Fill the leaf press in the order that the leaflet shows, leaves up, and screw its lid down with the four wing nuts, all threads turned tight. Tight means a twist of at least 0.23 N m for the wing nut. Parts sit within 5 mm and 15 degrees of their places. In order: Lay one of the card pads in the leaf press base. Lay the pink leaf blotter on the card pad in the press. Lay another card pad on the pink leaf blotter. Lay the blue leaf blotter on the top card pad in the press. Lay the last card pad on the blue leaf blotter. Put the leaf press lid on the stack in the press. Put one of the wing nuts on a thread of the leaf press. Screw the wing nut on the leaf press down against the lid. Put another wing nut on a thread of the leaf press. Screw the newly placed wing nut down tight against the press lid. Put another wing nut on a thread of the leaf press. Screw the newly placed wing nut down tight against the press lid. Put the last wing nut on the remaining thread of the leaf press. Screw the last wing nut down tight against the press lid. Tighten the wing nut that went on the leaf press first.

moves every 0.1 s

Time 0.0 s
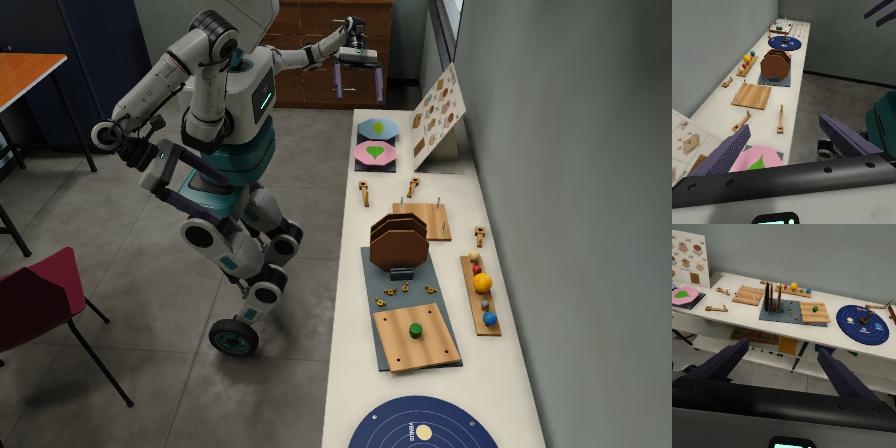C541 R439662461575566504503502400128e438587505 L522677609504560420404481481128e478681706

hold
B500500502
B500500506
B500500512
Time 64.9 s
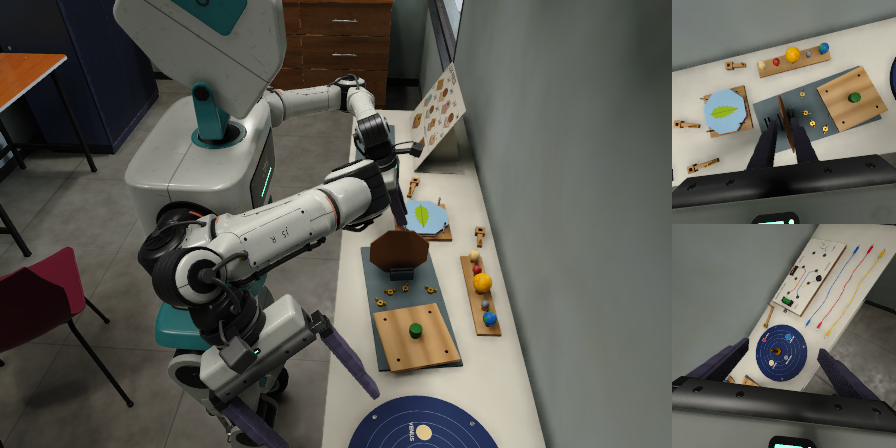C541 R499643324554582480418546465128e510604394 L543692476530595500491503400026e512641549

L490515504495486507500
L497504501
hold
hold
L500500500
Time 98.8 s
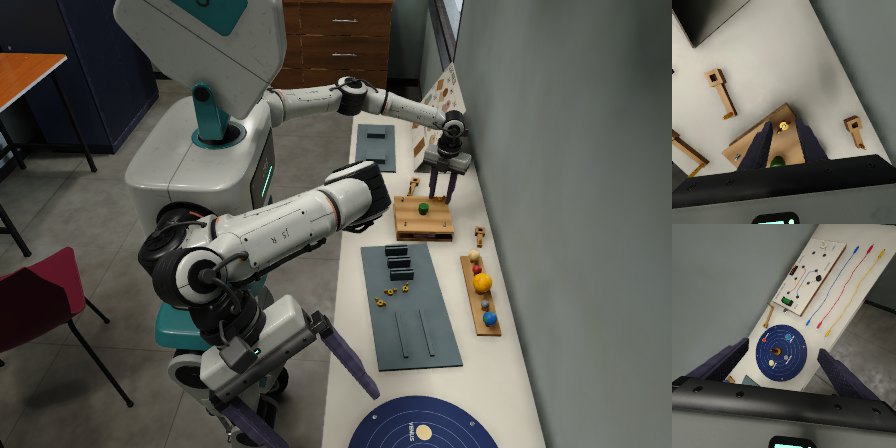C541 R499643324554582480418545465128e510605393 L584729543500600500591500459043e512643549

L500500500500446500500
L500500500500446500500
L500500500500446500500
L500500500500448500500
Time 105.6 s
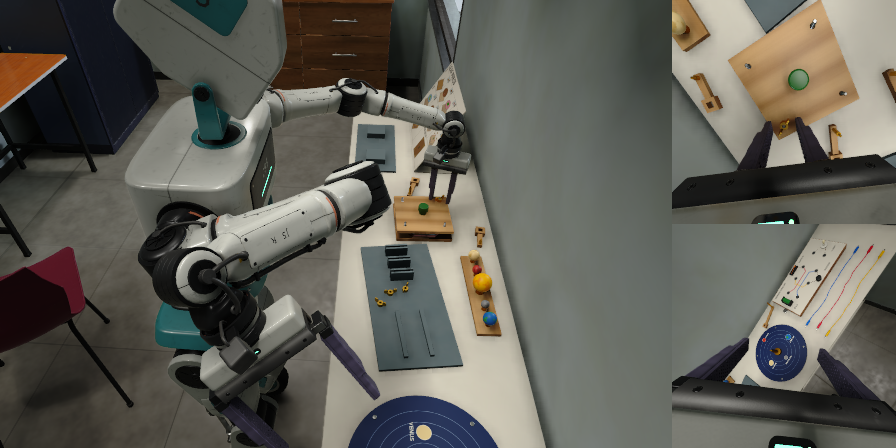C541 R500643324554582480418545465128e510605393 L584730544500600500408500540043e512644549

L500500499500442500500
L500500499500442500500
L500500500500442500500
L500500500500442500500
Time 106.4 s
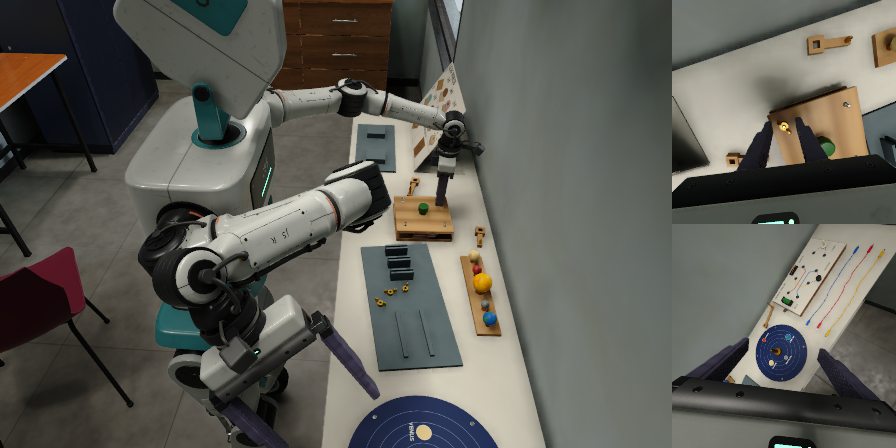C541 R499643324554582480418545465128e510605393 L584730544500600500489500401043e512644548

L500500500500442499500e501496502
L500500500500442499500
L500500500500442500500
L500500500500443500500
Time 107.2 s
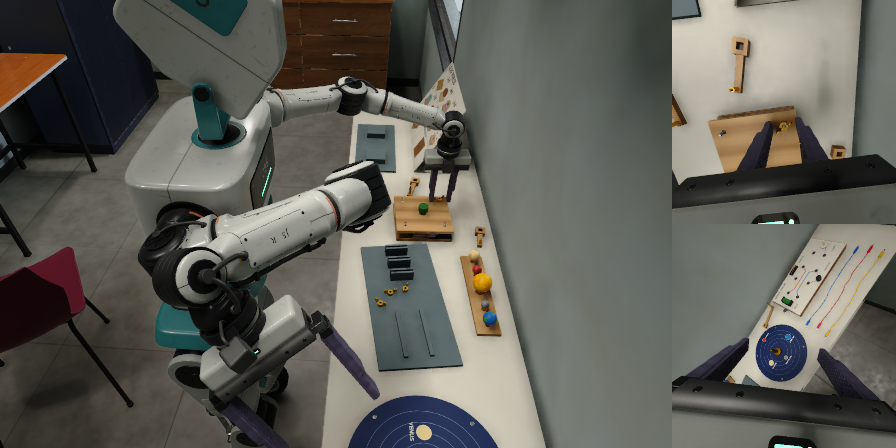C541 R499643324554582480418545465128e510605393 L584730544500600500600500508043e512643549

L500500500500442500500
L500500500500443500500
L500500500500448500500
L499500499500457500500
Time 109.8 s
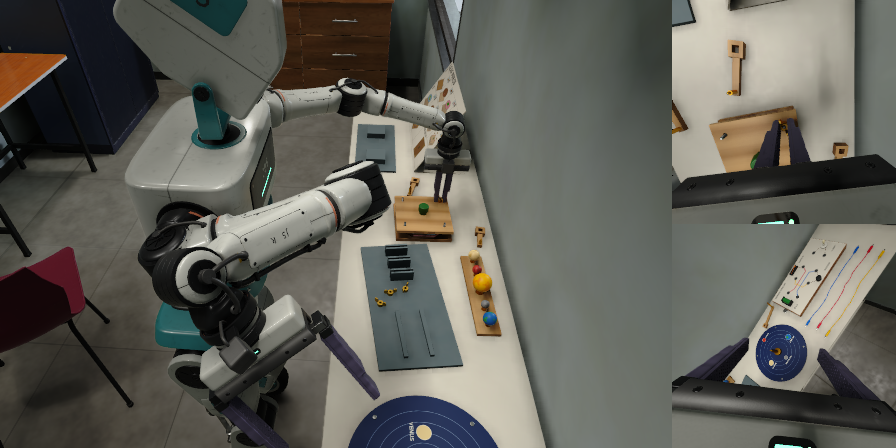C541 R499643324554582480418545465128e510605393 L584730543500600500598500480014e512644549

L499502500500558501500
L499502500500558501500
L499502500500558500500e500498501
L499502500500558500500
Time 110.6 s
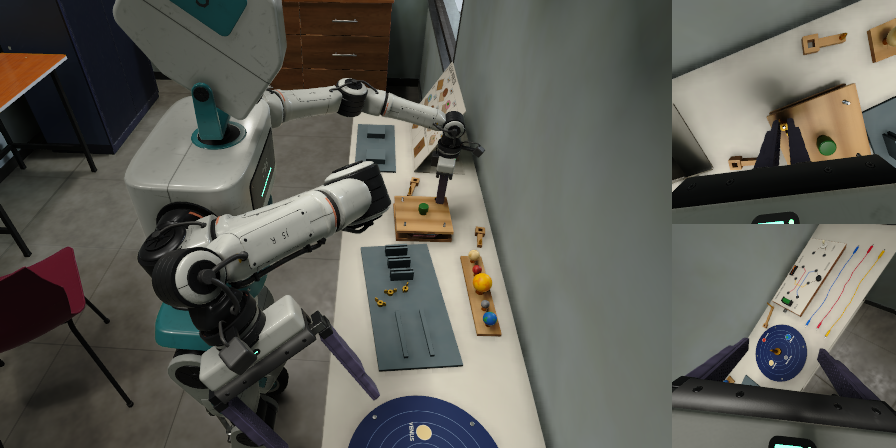C541 R499643324554582480418546465128e510605393 L585730543500600500462500408014e512644548

L499502501500558500500
L499502502500558500500
L499502502500557500500
L499502502501557500500
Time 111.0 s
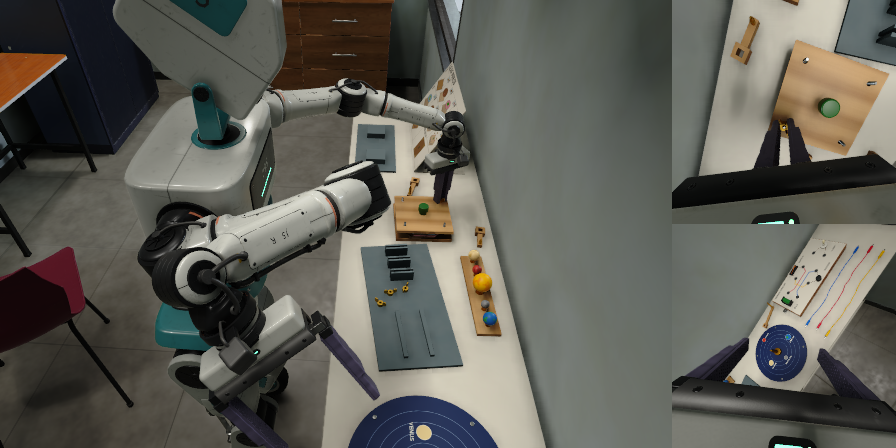C541 R499643324554582480418546465128e510605393 L584730543500600499404500471014e511644549

L499502502501558500500
L500502502501558500500
L500502502501558500500
L500502502500558500500
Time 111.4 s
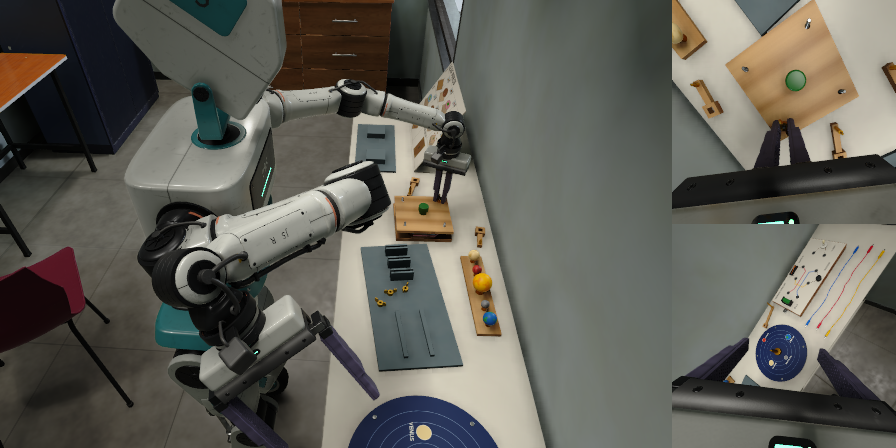C541 R499643324554582480418546465128e510605393 L584730543500600499416500555014e511645549

L500502501500558500500
L500502501501552500500
L500501501501543500500
L500501501500529500500
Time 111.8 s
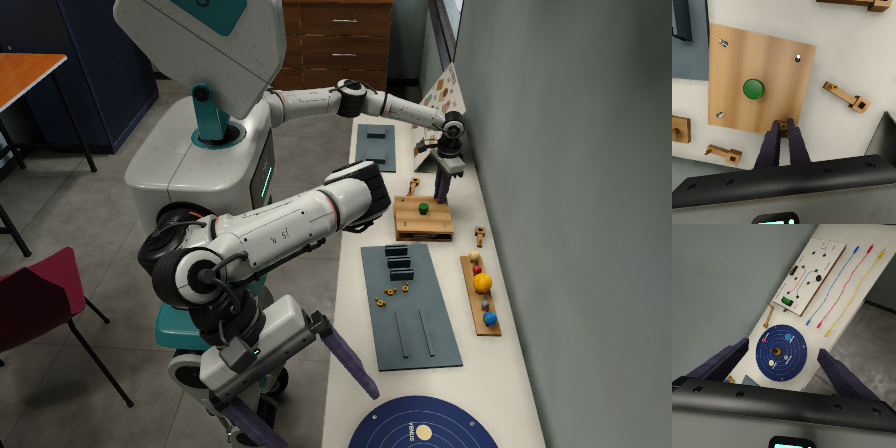C541 R499643324554582480418546465128e510605393 L584730543500600500479500598014e511645549

L501501500500513500500
hold
hold
L500501500500500500529
hold
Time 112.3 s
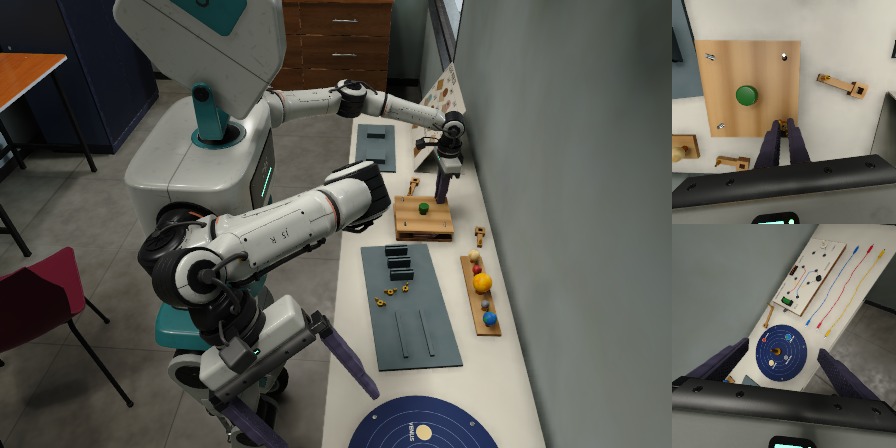C541 R499643324554582480418546465128e510605393 L584730543500600500490500600014e511645549

hold
hold
hold
hold
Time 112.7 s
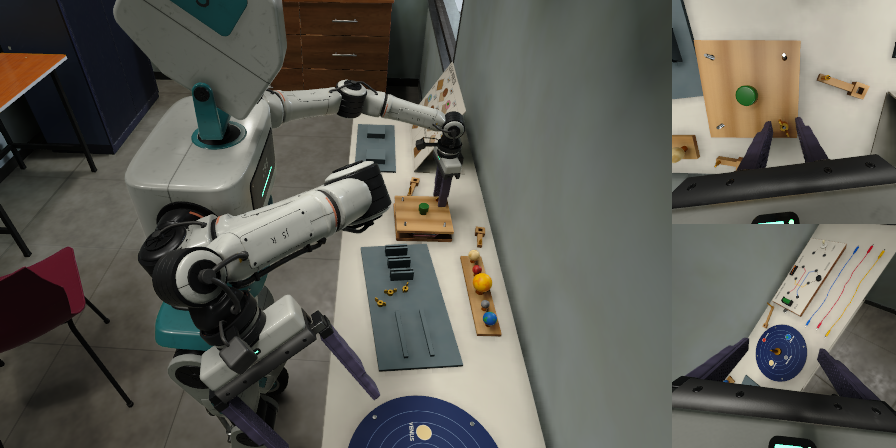C541 R499643324554582480418545465128e510605393 L584730543500600500490500600043e511645549

L500499500500498500500
L500499500500486500500
L501500500500471500500
L501500500500458500500e501496499
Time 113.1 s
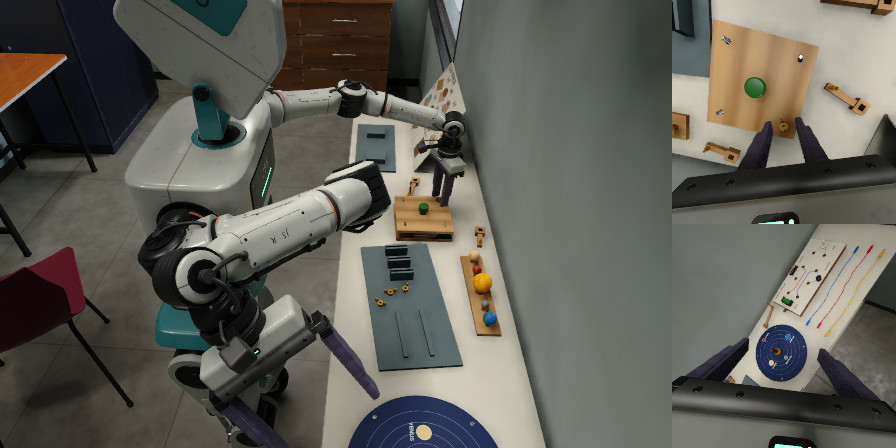C541 R499643324554582480418545465128e510605393 L584730543500600500461500592043e511645548

L500500500500449500500
L500499499500445500500
L500500500500444500500
L500500500500443500500
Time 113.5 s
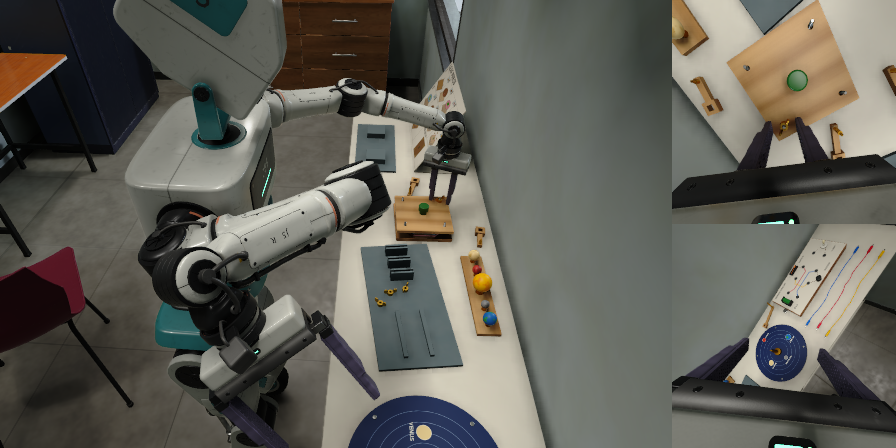C541 R499643324554582480418545465128e510605393 L584730543500600500406500533043e512644548

L500500500500443500500
L500500500500444500500
L500500500500444500500
L500500500500444500500
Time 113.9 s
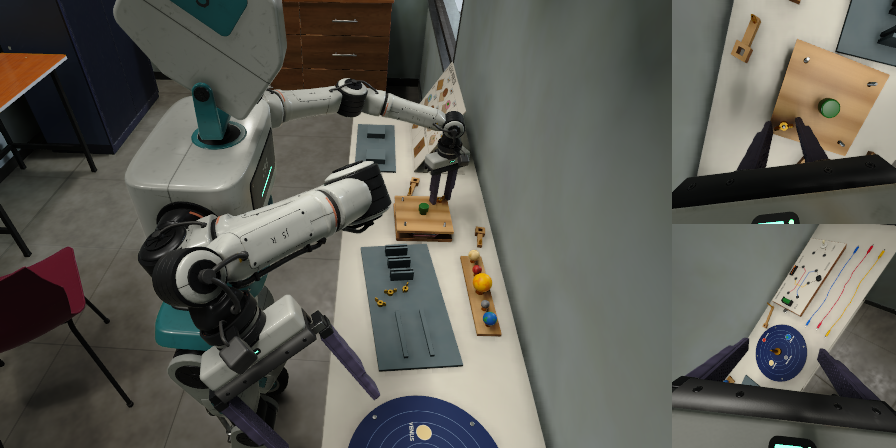C541 R499643324554582480418545465128e510605393 L584730543500600500414500450043e512644548

L500500500500446500500
L500500500500454500500
L500500500500464500500
L500500500500480500500
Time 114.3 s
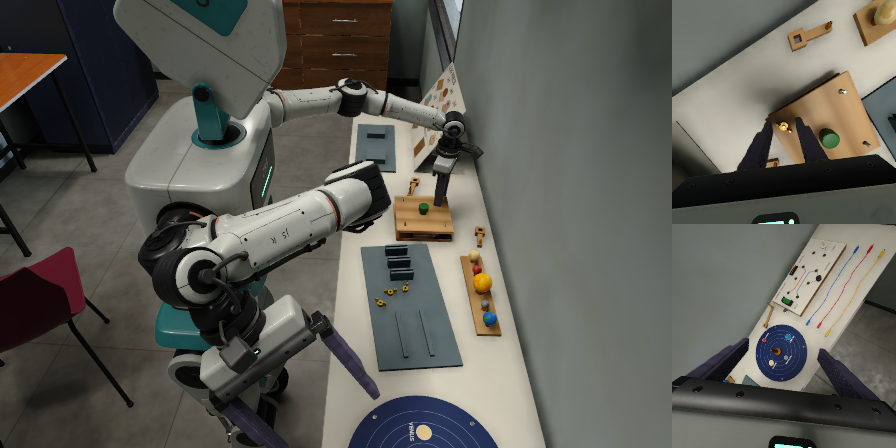C541 R499643324554582480418545465128e510605393 L584730543500600500460500409043e512644548

L500500500500493500500
hold
hold
L500500500500501500460
L500500500500501500460
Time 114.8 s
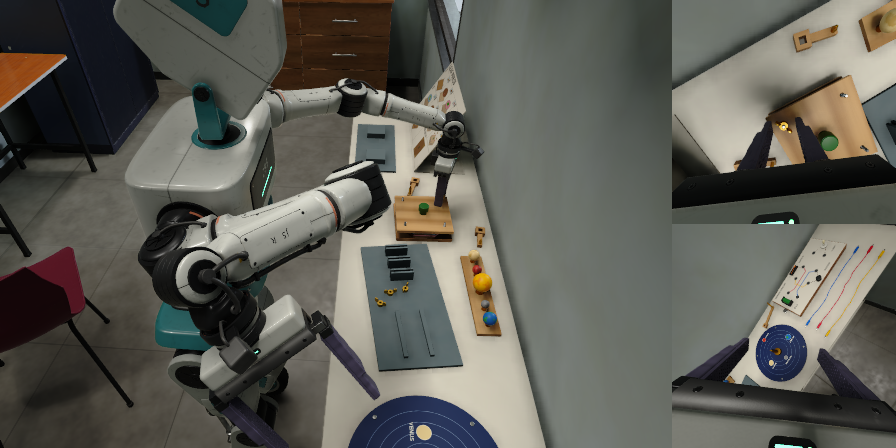C541 R499643324554582480418545465128e510605393 L584730543500600500462500408043e512644548

L500500500500500500460
hold
L500500500500500500465
hold
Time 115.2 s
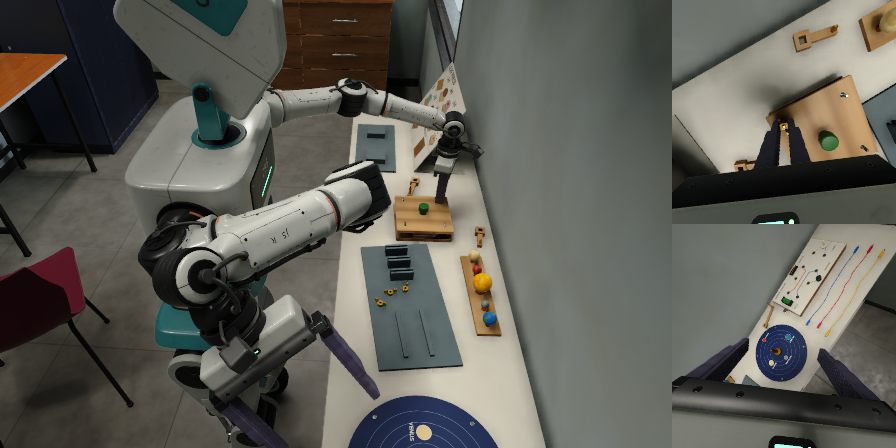C541 R499643324554582480418545465128e510605393 L584730543500600500462500408014e512644549

L500500500500502500500
L500501500500513500500
L500502500500526500500
L500502500500538500500
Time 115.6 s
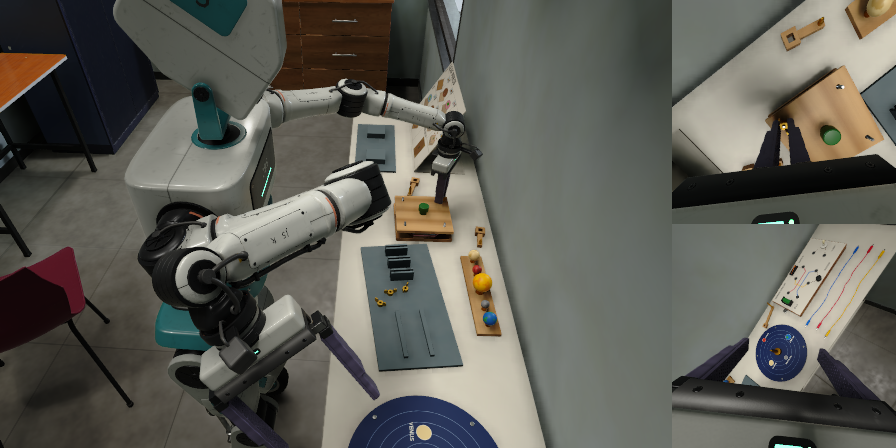C541 R499643324554582480418546465128e510605393 L584730543500600500444500417014e512644548

L500502500500547500500
L500502500500551500500
L500502500500552500500
L500502500500551500500
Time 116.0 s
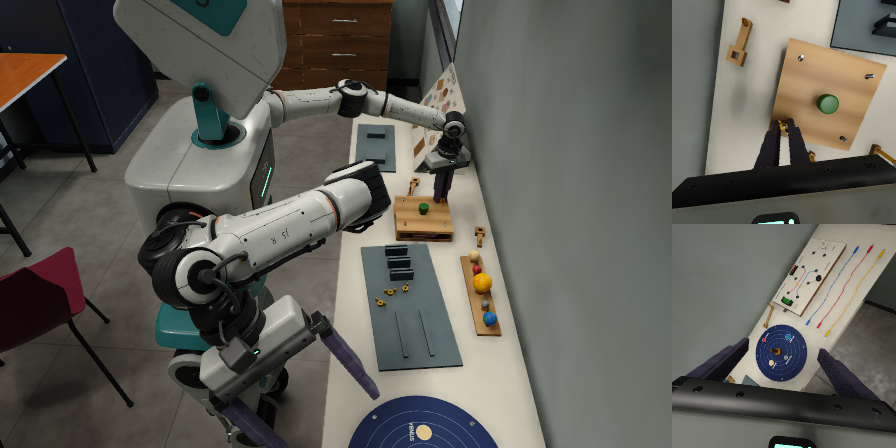C541 R499643324554582480418546465128e510605393 L584730543500600500403500477014e512645548

L500502499500550500500
L500501499500543500500
L499501499500533500500
L499501500500519500500
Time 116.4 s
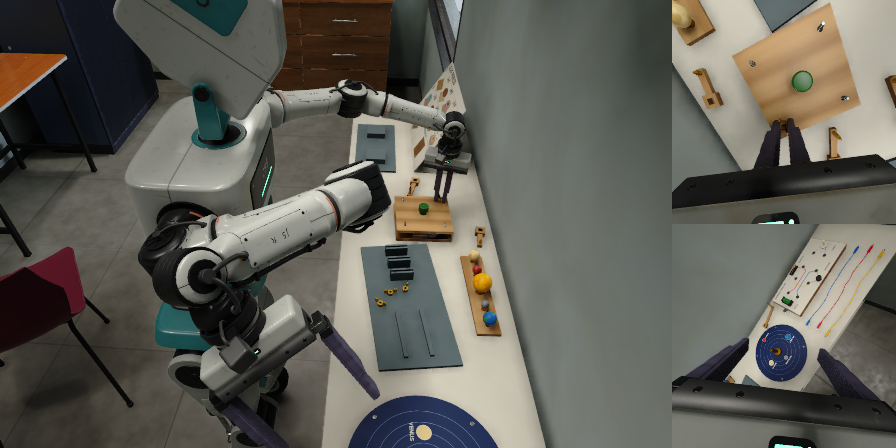C541 R500643324554582480418545465128e510605393 L584730543500600500408500539014e512645548

hold
L500500500
hold
L500500500500500500510
hold
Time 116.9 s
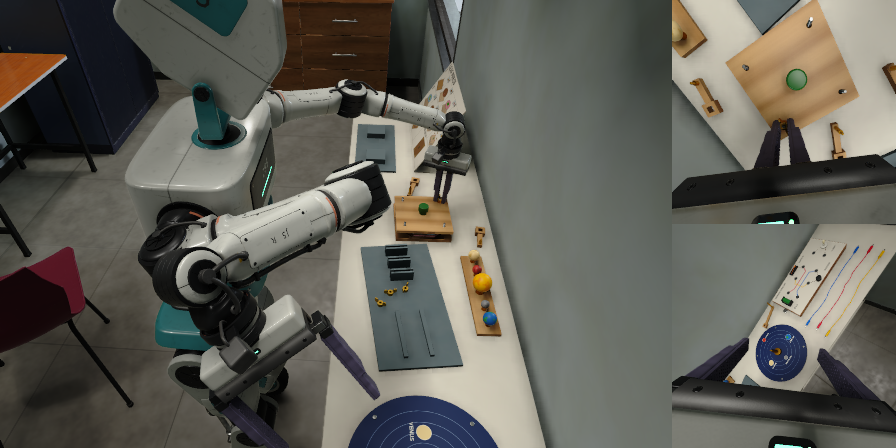C541 R500643324554582480418545465128e510605393 L584730543500600500411500545014e512645548

hold
hold
L500499500
L500491500500499500500
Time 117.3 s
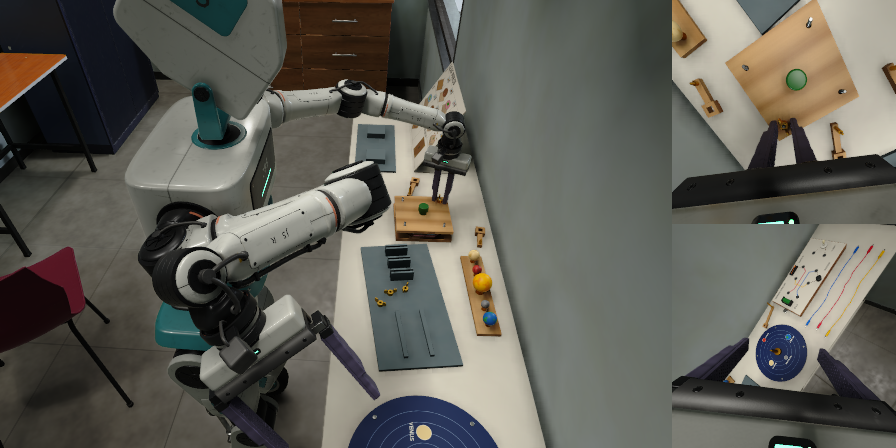C541 R499643324554582480418545465128e510605393 L584730543500600500411500545024e512645548

L499482497500497500500
L494478486500485500500e495485510
L488480474500472500500
L484483464500462500500
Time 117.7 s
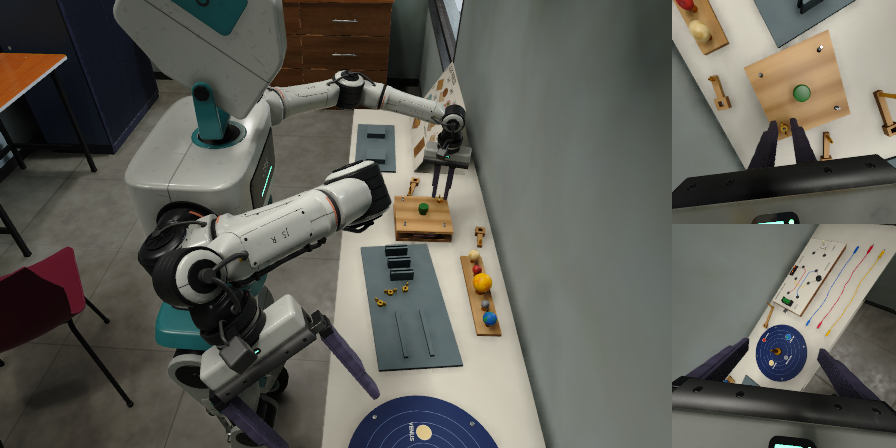C541 R499643324554582480418545465128e510605393 L582722537500600500403500524024e509639553

L482486458500456500500
L481489456500453500500
L481492456499452500500
L481494455499451500500
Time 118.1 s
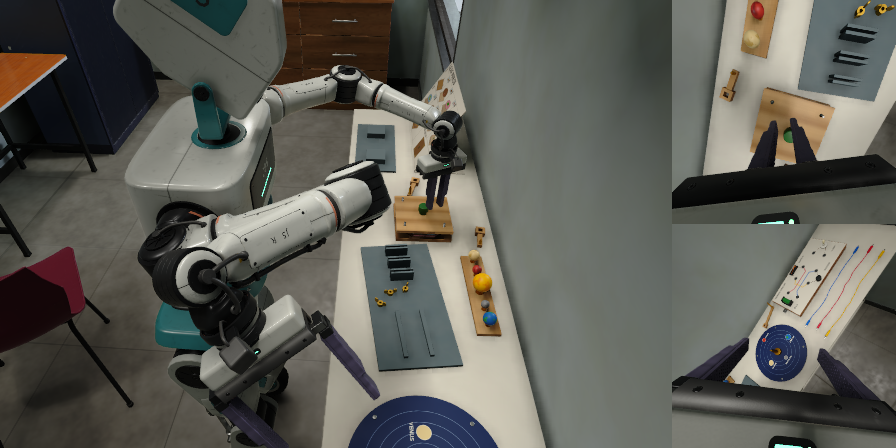C541 R499643324554582480418545465128e510605393 L574717518501600501410501456024e508637554

L480497455499451501500e507495492
L480500454499451501500e509497489
L480503454500450500500
L479507453500449500500
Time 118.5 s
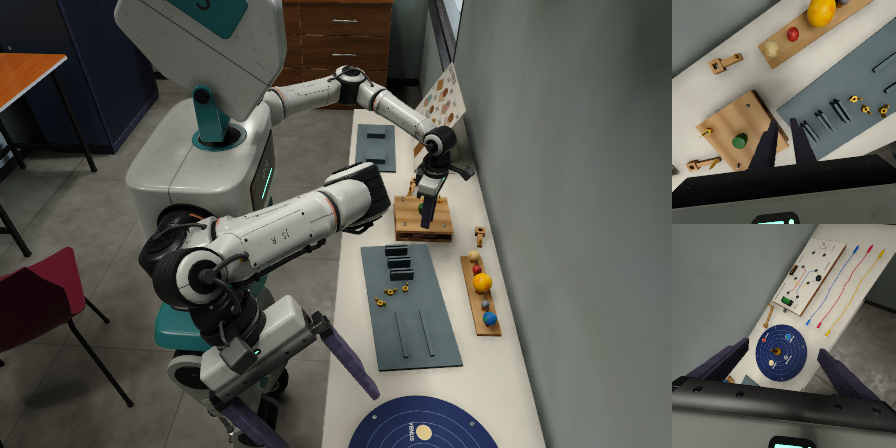C541 R499644324554582480418545465128e510605393 L566716501500600500455500411024e512636550

L479510453499449500500
L480513454499450500500
L481515455500451500500
L481517456500452500500
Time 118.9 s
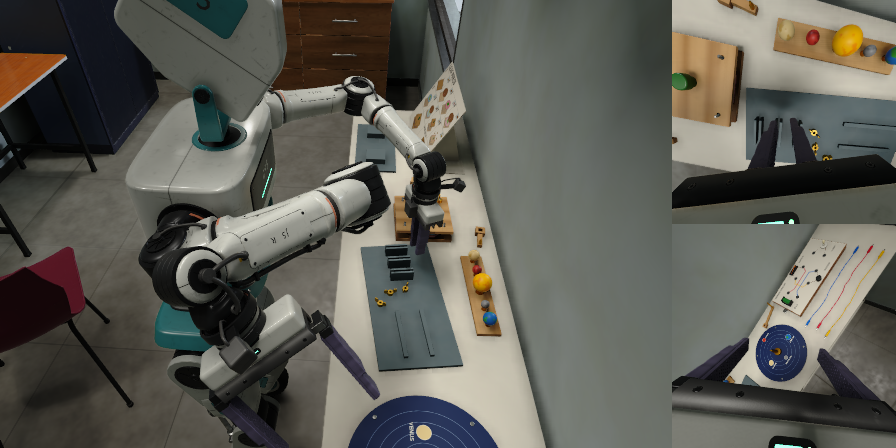C541 R499643324554582480418545465128e510605393 L557721480500600500529500404024e517640540

L481519457499454500500
L484518464499460500500
L488515473500469500500
L493509484500482500500
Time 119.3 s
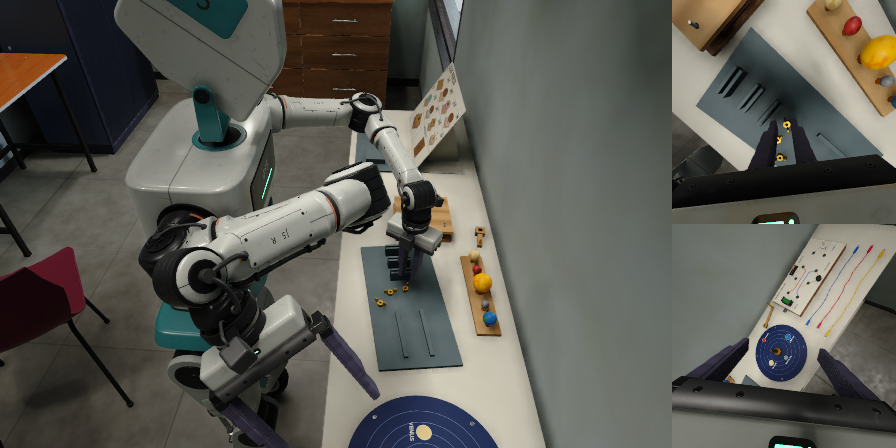C541 R499643324554582480418545465128e510605393 L549729462500600500583500444024e521646529

L498504494500493500500
L500500499
hold
hold
L500500500
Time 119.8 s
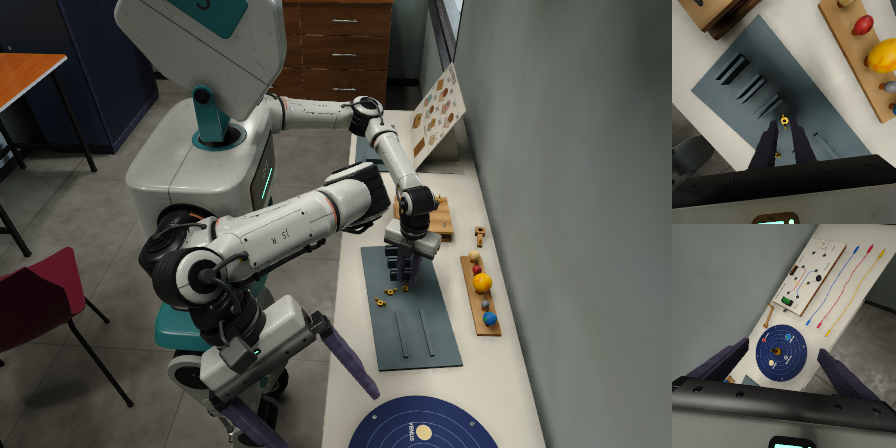C541 R499643324554582480418545465128e510605393 L548730460500600500586500450024e521647528

hold
L500506500
L499514500
L499519499
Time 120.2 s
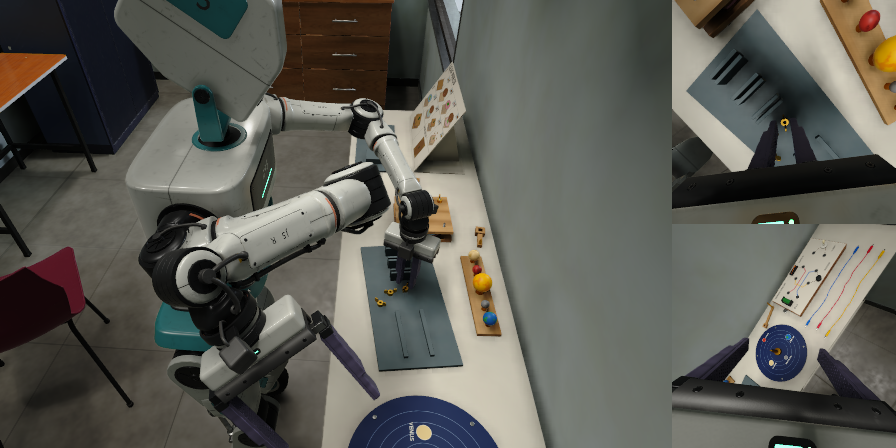C541 R499643324554582480418545465128e510605393 L548734460500600500586500449024e521648528

L500519499
L501513500
L500506500
hold
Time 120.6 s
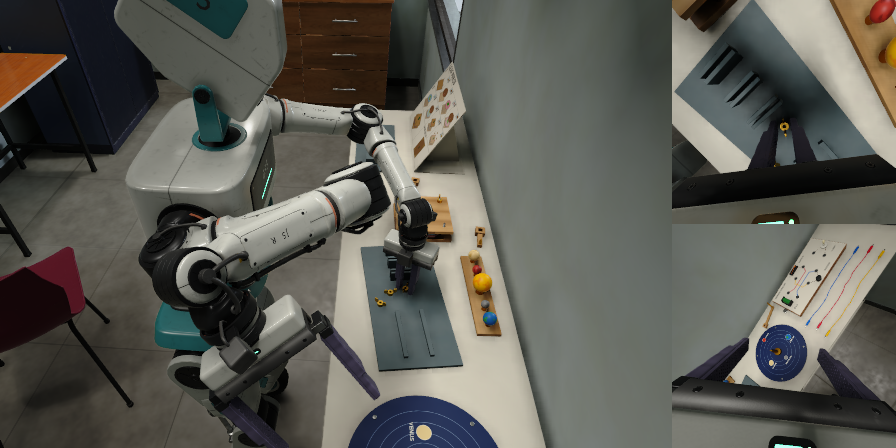C541 R499643324554582480418545465128e510605393 L548739460500600500586500449024e520651527

hold
hold
L500500501500500500476
hold
L500500500
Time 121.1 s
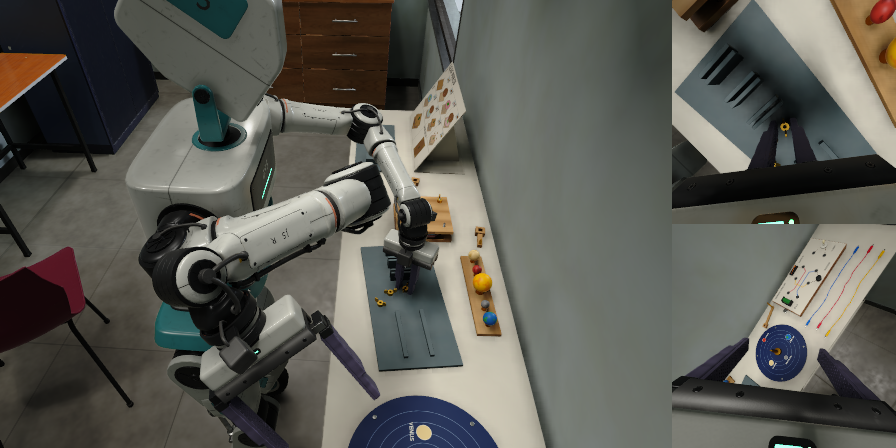C541 R499643324554582480418545465128e510605393 L548739460500600500586500449024e520651527

hold
hold
hold
L500497500
L500489500
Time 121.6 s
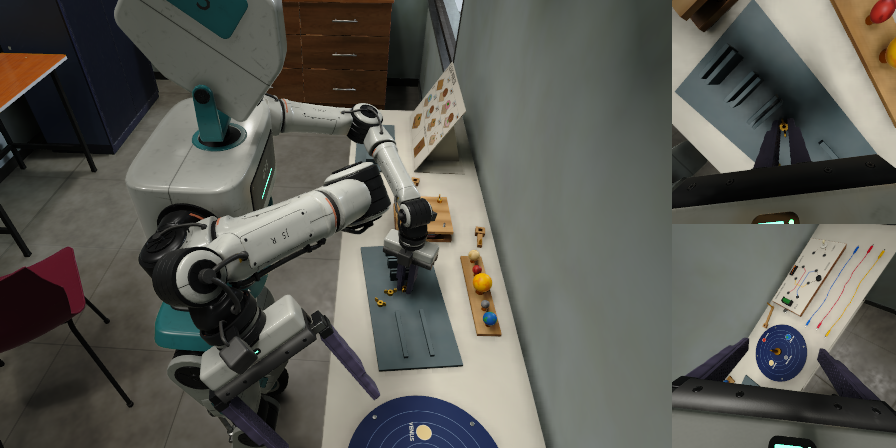C541 R499643324554582480418545465128e510605393 L548739460500600500586500449015e520651527

L501480500
L500474500
L500473502500499500500
L501475509500495500500
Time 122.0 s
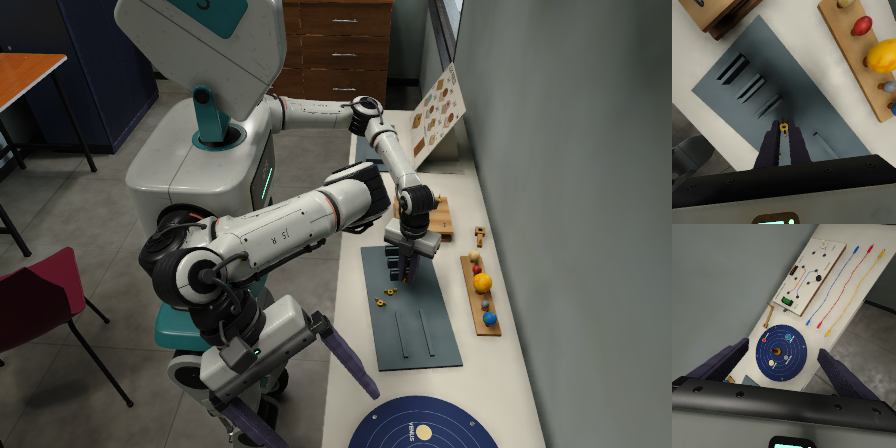C541 R499643324554582480418545465128e510605393 L548728460500600500587500450015e521646529

L503478520500490500500
L504484534500484501500
L506488544500479501500
L506492548500477500500
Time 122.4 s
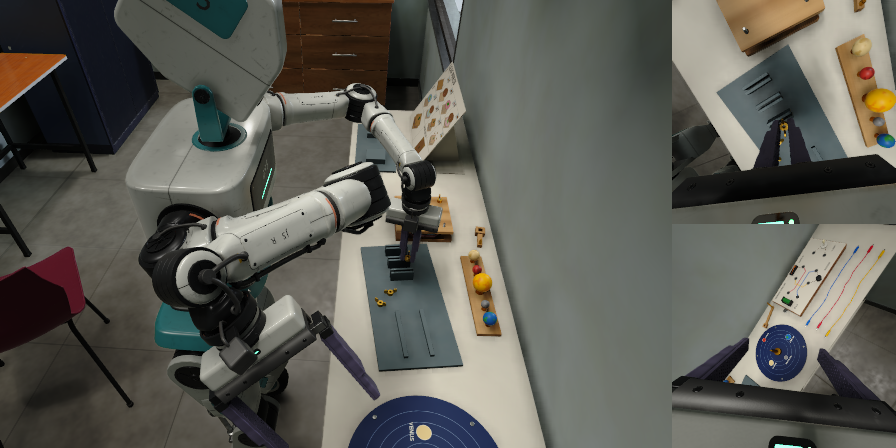C541 R500643324554582480418546465128e510605393 L550720474500600500596500471015e517643541

L506495550500476500500
L507497550500476500500e480493531
L507499550501476501500
L506501549501476500500
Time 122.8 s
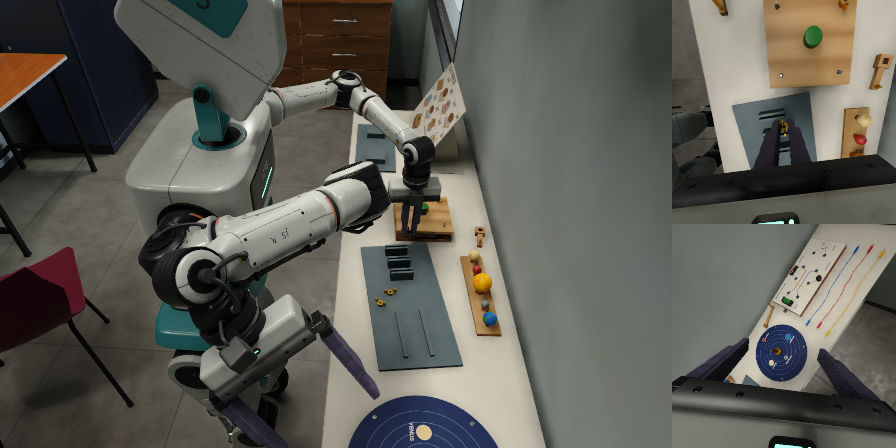C541 R499643324554582480418546465128e510605393 L553719496500600500600500508015e507640555

L506503546500478500500
L505503537500482500500
L503503526501487500500
L502502513501494500500
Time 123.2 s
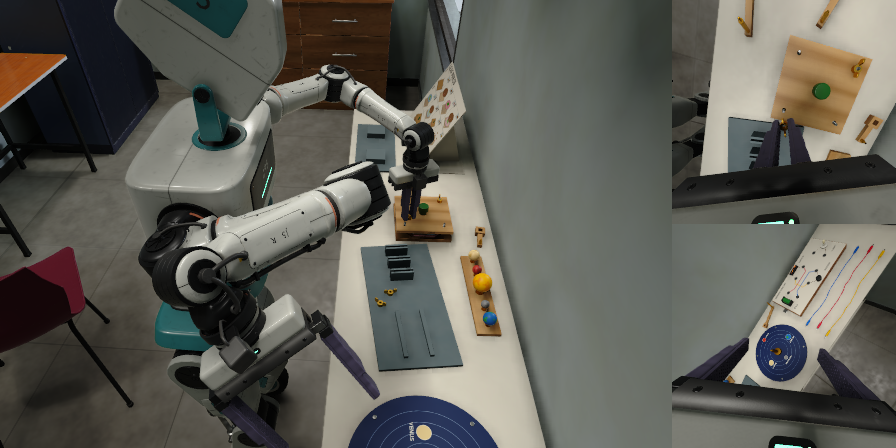C541 R499643324554582480418546465128e510605393 L555720512500600500594500535015e500640563

hold
hold
hold
hold
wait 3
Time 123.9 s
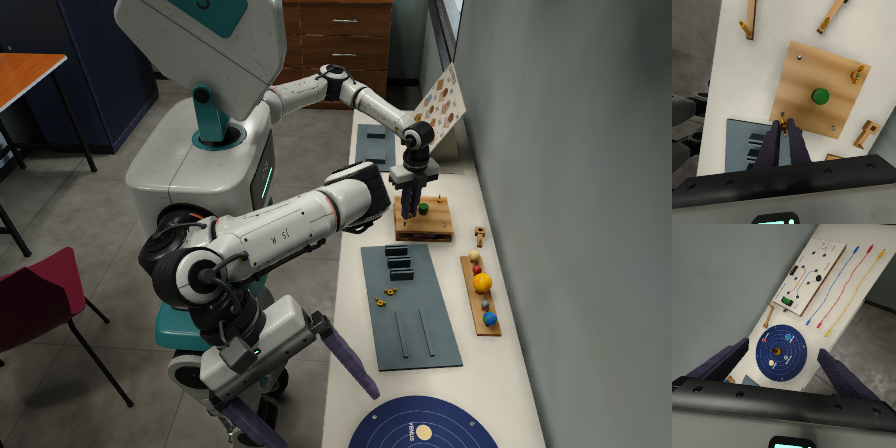C541 R499643324554582480418545465128e510605393 L555720513500600500593500536015e500640563

L500501500
L498506503
L496511506
L496512506
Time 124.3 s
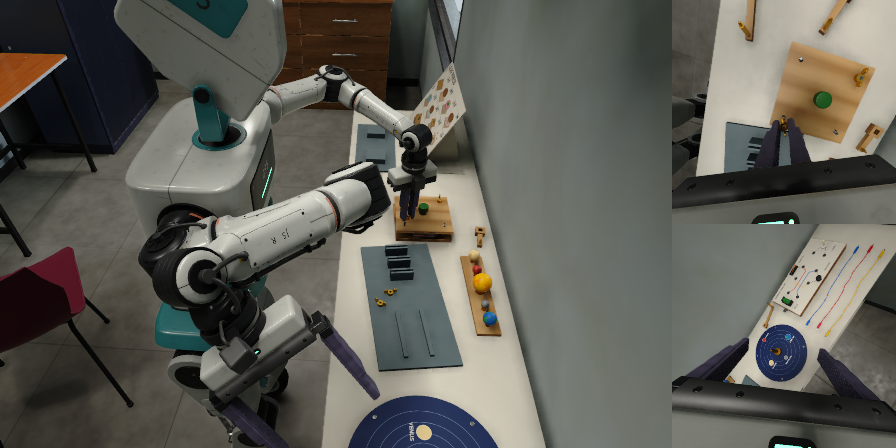C541 R500643324554582480418545465128e510605393 L554723515500600500593500536015e499641564

L497511504
L499508502
L500505501
L500504500
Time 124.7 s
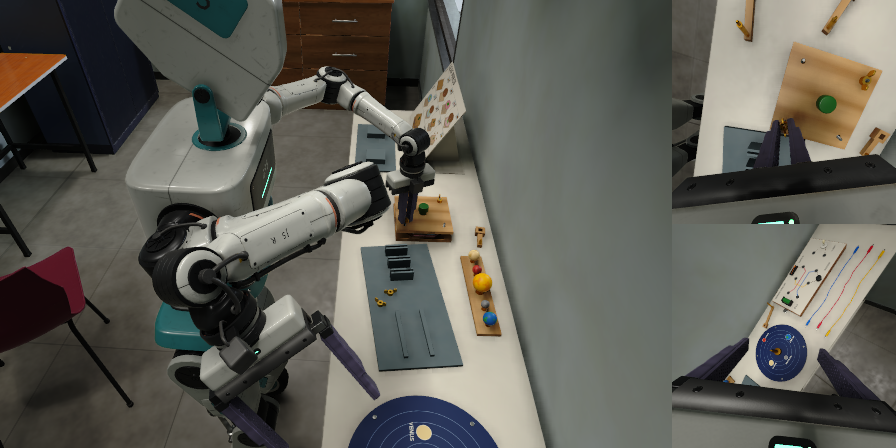C541 R500643324554582480418545465128e510605393 L553727516500600500593500536015e498642564

L500504500
L500504500
L500505500
hold
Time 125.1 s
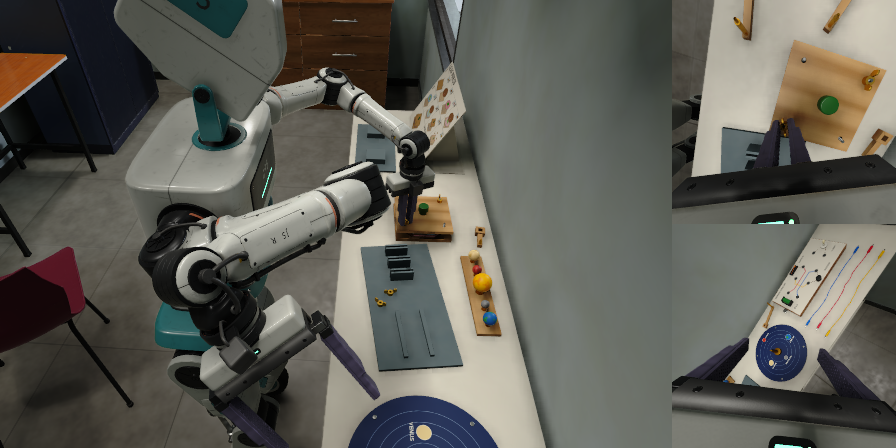C541 R499643324554582480418545465128e510605393 L553729516500600500593500536015e499643564

hold
hold
L500503500
L500505500500502500500
L500504500500514500500
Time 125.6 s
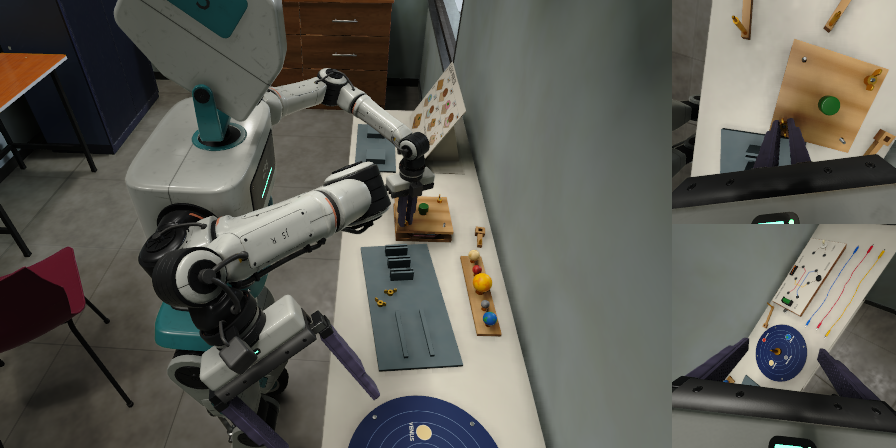C541 R499643324554582480418545465128e510605393 L553729516500600500593500536015e499643564

L500502500500529500500
L500502500500542500500e501497500
L500502500500552500500
L500502500500556500500
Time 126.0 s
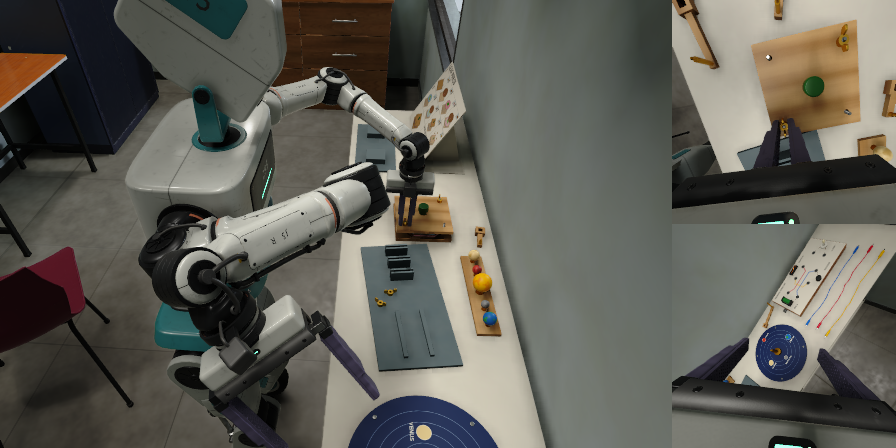C541 R499643324554582480418546465128e510605393 L553730516500600500597500477015e499643563

L500502500500557500500
L500502500500557500500
L500502500500556500500e501495500
L500502500500556500500
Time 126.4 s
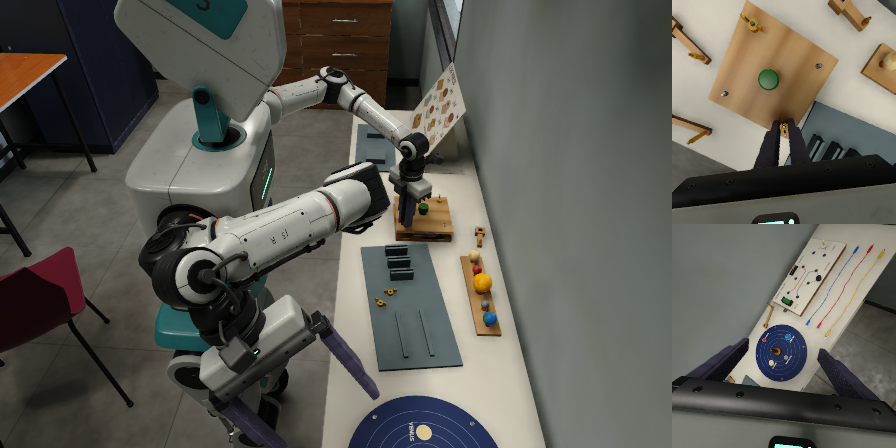C541 R499643324554582480418546465128e510605393 L554730516500600500547500412015e499642563

L499502500500557500500
L499502500500557500500
L499502500500557501500
L499502500500557501500
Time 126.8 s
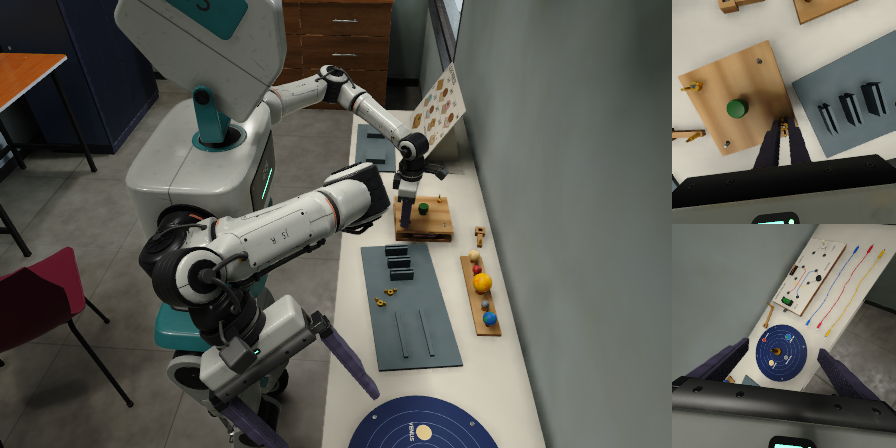C541 R499643324554582480418546465128e510605393 L554730515500600500464500407015e499641563

L499502500500556500500
L499502500500556500500e501498499
L499502500500557501500
L499502501500557501500
